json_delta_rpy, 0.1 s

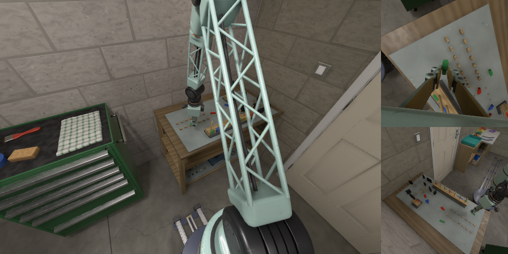R 746 -240 115, 20 -13 -97, 79 -57 24, 19. Base. Camera 52 171 860, 63 -34 -70, -48 -88 0

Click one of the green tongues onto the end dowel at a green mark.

{"arm": {"position": {"x": -3.9, "y": -4.3, "z": 9.9}, "rotation": {"roll": 1.9, "pitch": -3.5, "yaw": -1.1}, "grip": 0.00}}
